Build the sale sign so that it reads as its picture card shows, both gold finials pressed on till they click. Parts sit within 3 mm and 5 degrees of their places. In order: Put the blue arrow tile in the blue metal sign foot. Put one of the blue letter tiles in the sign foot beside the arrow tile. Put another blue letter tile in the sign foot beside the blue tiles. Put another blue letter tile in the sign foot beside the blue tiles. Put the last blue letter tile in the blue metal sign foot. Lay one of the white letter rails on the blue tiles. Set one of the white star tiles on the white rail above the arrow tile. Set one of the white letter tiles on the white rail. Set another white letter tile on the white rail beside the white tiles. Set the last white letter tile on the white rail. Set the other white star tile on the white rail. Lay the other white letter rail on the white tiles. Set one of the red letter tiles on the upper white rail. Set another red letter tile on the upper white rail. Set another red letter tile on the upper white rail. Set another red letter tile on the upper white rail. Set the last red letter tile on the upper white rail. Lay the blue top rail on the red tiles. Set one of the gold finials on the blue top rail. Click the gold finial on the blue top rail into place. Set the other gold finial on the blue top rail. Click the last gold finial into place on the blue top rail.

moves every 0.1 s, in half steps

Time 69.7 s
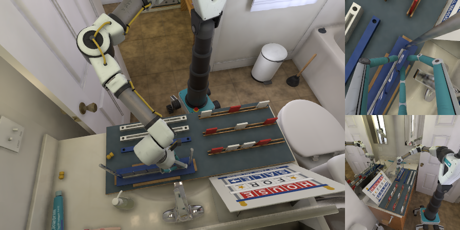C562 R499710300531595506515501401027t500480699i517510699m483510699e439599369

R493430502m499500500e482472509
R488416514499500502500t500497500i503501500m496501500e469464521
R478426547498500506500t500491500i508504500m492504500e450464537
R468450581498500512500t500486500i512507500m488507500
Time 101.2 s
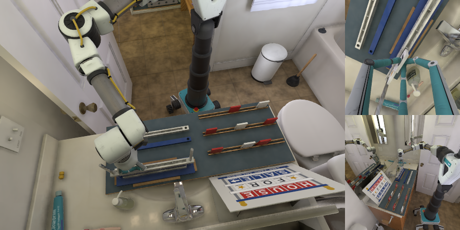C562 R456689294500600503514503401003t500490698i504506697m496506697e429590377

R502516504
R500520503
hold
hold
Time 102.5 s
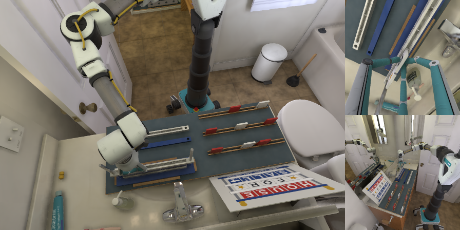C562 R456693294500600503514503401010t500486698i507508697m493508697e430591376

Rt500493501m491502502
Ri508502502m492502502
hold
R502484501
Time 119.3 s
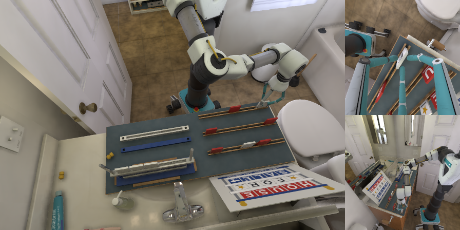C562 R618715383500600501515501401028t500480699i518510699m482510700e530621364

R502530501497500500500
hold
R500502503
Rt500502500i498499500m503499500
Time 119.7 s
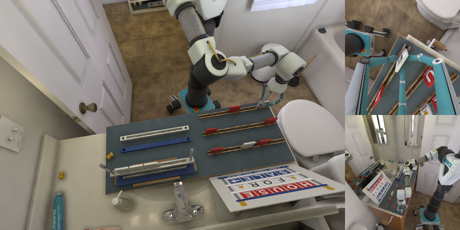C562 R618718383500600500515500401028t500480699i518510699m482510700e531623365

Rt500507500i493496500m505498500
Rt500505500i496498500
Rt500504500i496498500m504497500
Rt500500501i500499500m500499500
Rt500510497i486492495m514492495
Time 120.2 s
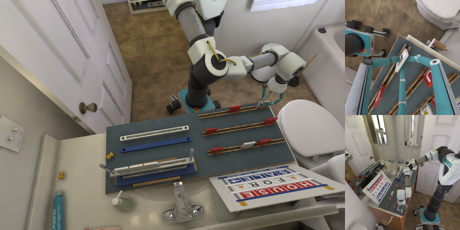C562 R618718383500600500515500401015t500486699i512507699m488507700e531623365

Rt500501500i499499500m502499500
Rt500508497i492495497m509494497
Rt500522491i480486490m520485489
Rt500532485i467478480m533478480
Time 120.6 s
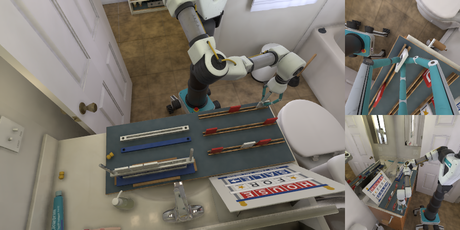C562 R618718383500600500515500401004t500489698i505505697m495505697e531623365

R500494503t500529487i474481484m527480483
R500476503t500526489i476481486m525480485
R497452500t500525490i478481487m524480486e495472485
R482426490m523480486
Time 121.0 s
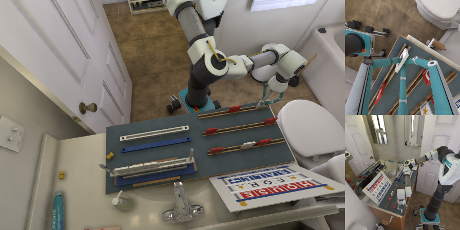C562 R618715383500600500515500401002t500490698i504505697m496505697e530621364

R460414476t500524490i479481487
R432426460i480481488m521480487
R406450446502500501500i481481488
R396470437i481480488e391470465
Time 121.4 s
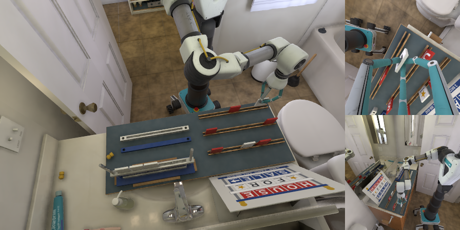C562 R607703376500600499515499401002t500489698i504504697m496504697e519614357

R390478435m520480487e386470471
R390482435e388470478
R391484436e385474486
R391484436e387474493
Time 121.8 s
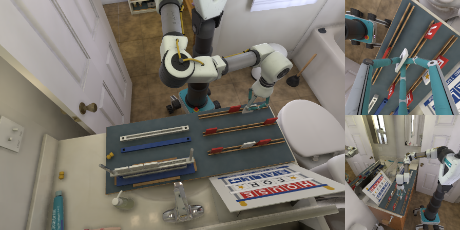C562 R588699364500600500515500401002t500489698i504504697m496504697e498609353

R393482435e388472499
R390482435e388470505
R390482435502500501500i482479488m519479487
R390482435
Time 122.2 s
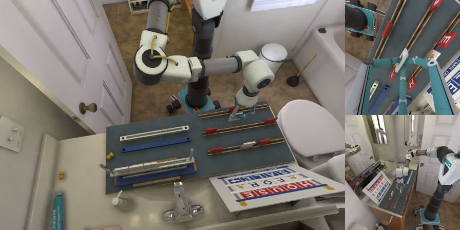C562 R568697352500600500515500401002t500489698i504504697m496504697e478604353

R391482436
R393482435
R391482433t500527489i481478488m520478487e407470529
R390482435e413470531
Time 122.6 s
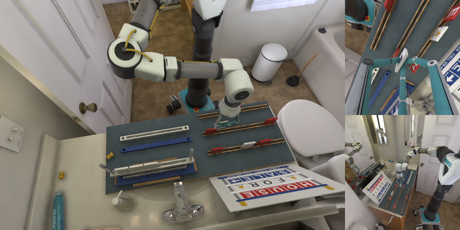C562 R548694340500600501515501401002t500489698i504503697m496503697e461600357

R390482435e420468532
R389482439i483478488m519478487
R388478444t500526490i484479489m517479488
R383478453t500525490i486480490m516479489
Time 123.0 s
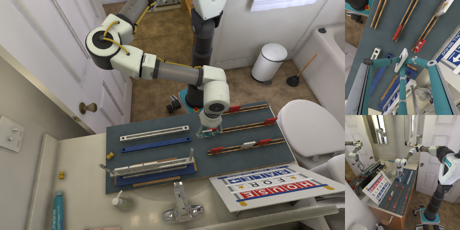C562 R528691328500600501515501401002t500488698i504503697m496503697e447595363

R381476461t500524490i487480490m515480490
R378476467500500503500t500524491i488480491m514481491
R380476466i489481492m513481491
R387482451m512481491
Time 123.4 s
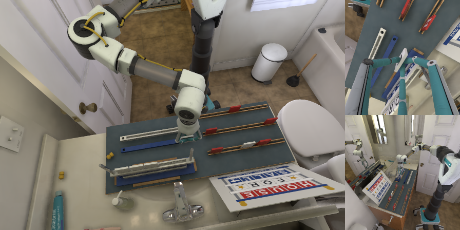C562 R509688322500600501515501401002t500488698i504503697m496503697e434592372

R398490434t500524491i490481492m511481492e475486520
R415498415t500523491i491482493m510482492e500494500
R433504403t500522491i492483493m508483493e519500484
R451506413t500522492i493484494m507484494e528506477
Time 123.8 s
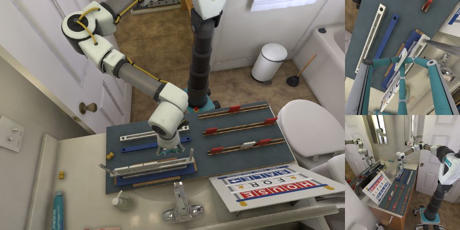C562 R490687307500600502515502401002t500487699i505502697m496502697e433590373

R466506432t500521492i493485494e525506480
R481500460t500522492e517506486
Re508504494
hold
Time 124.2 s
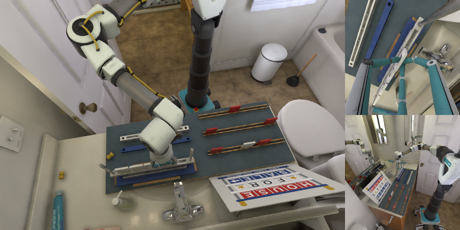C562 R485688297499600502515502401002t500487699i505502697m496502697e436591371

hold
R502498504500500500500
R502498504
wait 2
Rm506485495
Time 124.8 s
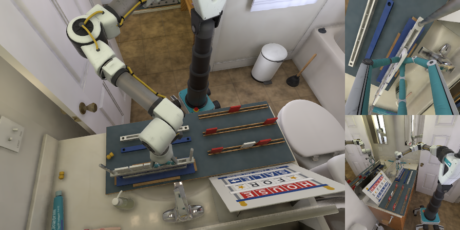C562 R485688298499600501515502401002t500487699i505502697m496502697e436591371

hold
R502494504
hold
Ri494486495
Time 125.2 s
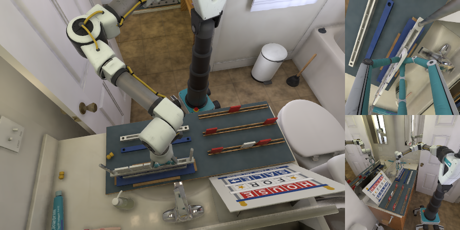C562 R486688298499600501515502401002t500487699i505502697m496502697e436591371

hold
hold
R503500500501502498500t500521492m506486495
R503504500
R503510500500502497500
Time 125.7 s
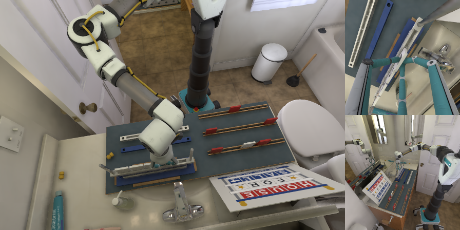C562 R486689297500600502514502401002t500487699i505502697m496502697e436591370

R502516501
R499520502
R500520503t500522492m506485495
R500514503
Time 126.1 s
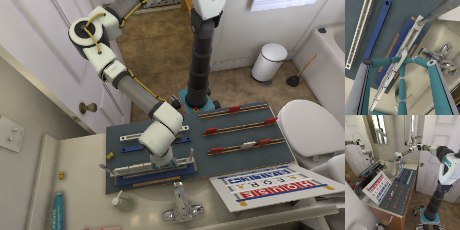C562 R486692297501600502514502401002t500487699i505502697m496502697e437592370

hold
hold
hold
R502496504
R502488504
